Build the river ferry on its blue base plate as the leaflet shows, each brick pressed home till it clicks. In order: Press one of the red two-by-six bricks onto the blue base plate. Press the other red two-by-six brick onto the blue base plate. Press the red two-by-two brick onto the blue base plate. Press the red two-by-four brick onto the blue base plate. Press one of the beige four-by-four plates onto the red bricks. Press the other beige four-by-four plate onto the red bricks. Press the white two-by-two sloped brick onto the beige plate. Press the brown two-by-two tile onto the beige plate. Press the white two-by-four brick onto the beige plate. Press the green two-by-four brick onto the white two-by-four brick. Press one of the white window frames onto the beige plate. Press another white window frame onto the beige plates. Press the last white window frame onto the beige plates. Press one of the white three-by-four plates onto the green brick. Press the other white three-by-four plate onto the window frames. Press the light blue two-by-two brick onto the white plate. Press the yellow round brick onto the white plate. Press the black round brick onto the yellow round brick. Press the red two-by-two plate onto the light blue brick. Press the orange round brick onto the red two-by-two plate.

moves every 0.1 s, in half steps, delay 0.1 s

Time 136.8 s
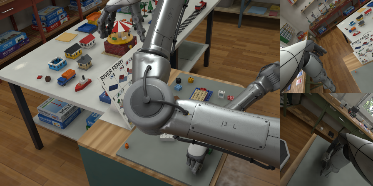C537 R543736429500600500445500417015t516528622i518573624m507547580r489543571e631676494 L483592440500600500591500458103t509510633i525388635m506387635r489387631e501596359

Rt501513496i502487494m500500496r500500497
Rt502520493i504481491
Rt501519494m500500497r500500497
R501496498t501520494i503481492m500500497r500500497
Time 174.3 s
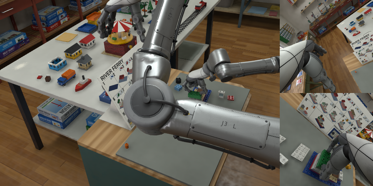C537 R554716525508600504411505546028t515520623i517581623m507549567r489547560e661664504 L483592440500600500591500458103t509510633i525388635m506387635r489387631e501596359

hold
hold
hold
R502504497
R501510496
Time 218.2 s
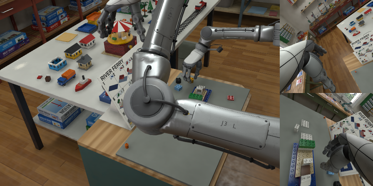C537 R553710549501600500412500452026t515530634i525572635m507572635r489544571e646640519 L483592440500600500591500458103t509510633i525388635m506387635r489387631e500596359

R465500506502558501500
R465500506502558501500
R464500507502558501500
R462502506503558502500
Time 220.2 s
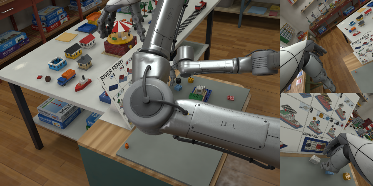C537 R525719557500600500449500586026t515530634i525572635m507572635r489544571e622664503 L483592440500600500591500458103t509510633i525388635m506387635r489387631e501596359

R501498498
R500498497
R492500494
R486506492500498500500
R483514489500496500500
R483522489
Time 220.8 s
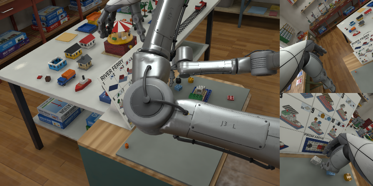C537 R523720556500600500449500586026t515530634i525572635m507572635r489544571e620664503 L483592440500600500591500458103t509510633i525388635m506387635r489387631e501596359

R489524491502498501500
R498522496
R502516497
R504512495
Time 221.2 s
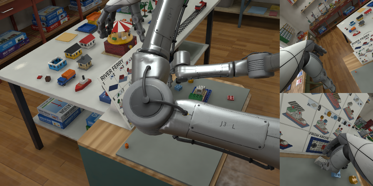C537 R520725555500600500447500585026t515530634i525572635m507572635r489544571e617666500 L483592440500600500591500458103t509510633i525388635m506387635r489387631e501596359

R501506496
R501504496t501503500i500498500m500499500
R500502497t501506500i500495500m500495500
R502502497t501506500
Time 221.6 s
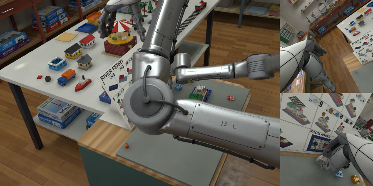C537 R520727555500600500447500585025t515530634i525572635m507572635r489544571e617667500 L483592440500600500591500458103t509510633i525388635m506387635r489387631e501596359

Rt501505500i500495500m500495500
Rt501505500i500495500m500495500
Rt501504500i500495500m500495500
Rt500501500i500499500m500499500
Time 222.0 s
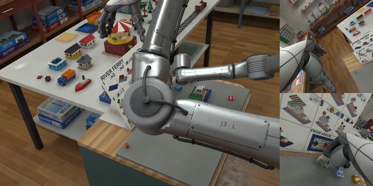C537 R520728555500600500447500585014t516536635i526566636m507566635r489544571e617667499 L483592440500600500591500458103t509510633i525388635m506387635r489387631e501596359

Rt501512496i499495498m500496498r500500499
Rt503523491i498490496m499491495r500500497
Rt504530487i498485494m499486493
Rt503528487r500500497
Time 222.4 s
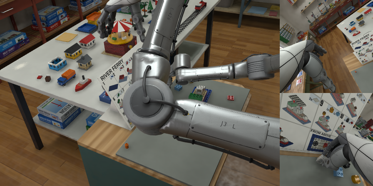C537 R520728555500600500447500585011t516538634i525565636m507565635r489544570e617667499 L483592440500600500591500458103t509510633i525388635m506387635r489387631e501596359

R502490497t503528488i497484494r500500497
R502480497t503528488m499486493r500500497
R508470493498496499500t503528488r500500497
R517464488498490499500t503528488r500501497
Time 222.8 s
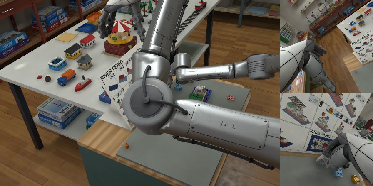C537 R521726555500600500447500585010t517539634i525565635m506565635r489544566e617666500 L483592440500600500591500458103t509510633i525388635m506387635r489387631e501596359

R536460480498482496500t503528488r500501497e546482529
R557458473497472495500t503528488m500487494r500501497
R574462464493462492500t503528488
R586470456493454489500t502528488r500501498
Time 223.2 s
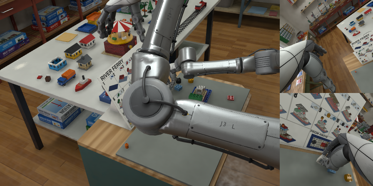C537 R527719552502600500437502578010t517539634i525565635m506564635r489545562e628663505 L483592440500600500591500458103t509510633i525388635m506387635r489387631e501596359

R587476454496454489500t502528488
R579486458495458491500t502528488r500501499
R563496465495466491500t502528488
R545502475495474493500t502528488
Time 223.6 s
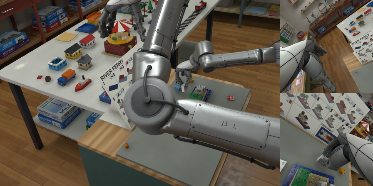C537 R545714543509600499417508555010t517539634i525565635m506564635r489546560e648657511 L483592440500600500591500458103t509510633i525388635m506387635r489387631e501596359

R529508482497484495500t502528488
R516512490498492499500t502528488
R507510495t502528488
R505504497498498499500t502528488
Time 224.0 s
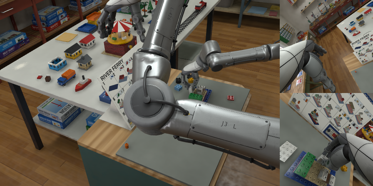C537 R551716540513599499411512543010t517539634i525565635m506564635r489546560e655653512 L483592440500600500591500458103t509510633i525388635m506387635r489387631e500596359

R502498497t502528488
Rt501528488
Rt501528488
R502500497499500502500t501528488
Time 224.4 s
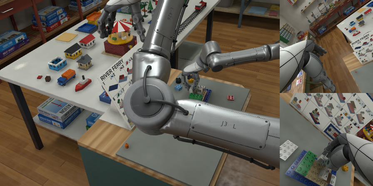C537 R552717540513599498410513542010t517539634i525565635m506564635r489546560e655653512 L483592440500600500591500458103t509510633i525388635m506387635r489387631e501596359

R508506496498500503500t501528488
R510510497496500505500t501528488
R507506498t501528488
R506502499500500503500t501528488
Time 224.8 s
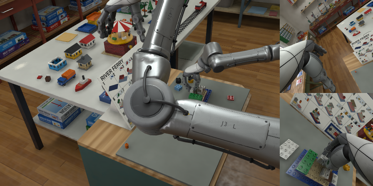C537 R553719540511599496410512542010t517539634i525565635m506564635r489546560e656654512 L483592440500600500591500458103t509510633i525388635m506387635r489387631e501596359

R511500499502500504500t501528488
R514500498503500512500t501528488
R515502497504500521500t501528488
R514504496503500522500t500528488
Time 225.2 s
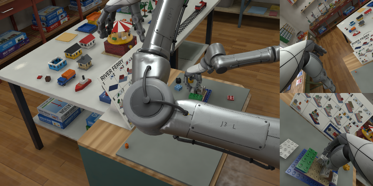C537 R554719540505600498409506542010t517539634i525565635m506564635r489546560e660654511 L483592440500600500591500458103t509510633i525388635m506387635r489387631e501596359

R509504495503500515500t500528488
R504506495502500507500t500528488
R501504496500500503500t500528488
Rt500528488
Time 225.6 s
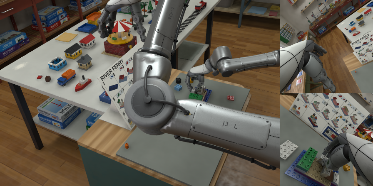C537 R555720540495600499409496542010t517539634i525565635m506564635r489546560e665657508 L483592440500600500591500458103t509510633i525388635m506387635r489387631e501596359

Rt500528488
R502502497t500528488
R502504497t500528488
R504506495t500528488
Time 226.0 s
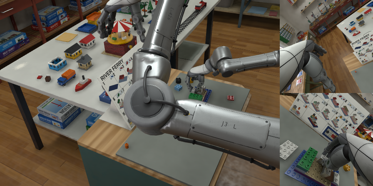C537 R555720540495600499409496542010t517539634i525565635m506564635r489546560e666657508 L483592440500600500591500458103t509510633i525388635m506387635r489387631e501596359

R505508497t500528488
R505510497t499528488
R505512497t499527488
Rt499527489
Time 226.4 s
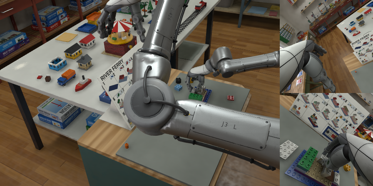C537 R555720539495600499409495542009t517539634i525565635m506564635r489546560e666658507 L483592440500600500591500458103t509510633i525388635m506387635r489387631e501596359

Rt499527489
Rt499527489
Rt499527489
R504508498t499514495i499492497m500493497
R504504498t500501500i500499500m500499500
R502502497500500500500t500499500i500501500m500501500
R502498497
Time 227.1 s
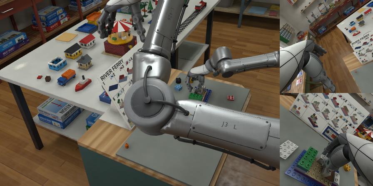C537 R555720539495600499409495542012t516538634i525566636m506565635r489546560e666658507 L483592440500600500591500458103t509510633i525388635m506387635r489387631e501596359

R501496496t500500499i500501500m500501500
Rt500499500
Rt499496500i500504500m500504500
hold
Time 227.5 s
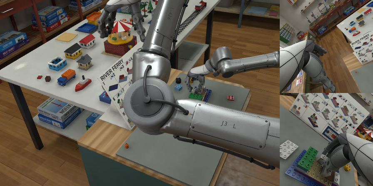C537 R555720539494600499409495542015t516536634i525567636m506567635r489546560e666658507 L483592440500600500591500458103t509510633i525388635m506387635r489387631e501596359

Rr500500501
R501492498t500498500i500500499m501500500r500498505
R501484498i500499500m500499500r500497507
R502474494i500499500m500499500r500497507
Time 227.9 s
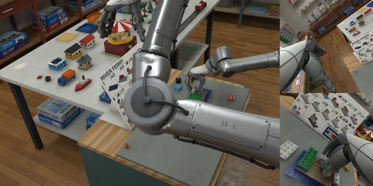C537 R555719539494600499409495542021t516532634i525570635m507570635r489545563e666658507 L483592440500600500591500458103t509510633i525388635m506387635r489387631e501596359

R501464488502502501500r500499506
R501464470500504500500t500497500i500502500m500503500e503494502
R503472444500508497500e505508494
R506484415501510496500e503528480
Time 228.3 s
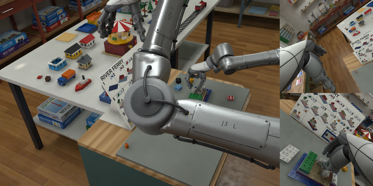C537 R555713536494600500410495544024t515531634i525571636m507571635r489543570e668656508 L483592440500600500591500458103t509510633i525388635m506387635r489387631e500596359

R504492394501514496500r500500501e499546469
R503500383501514496500
R504508381499514494500
R504512391498514496500
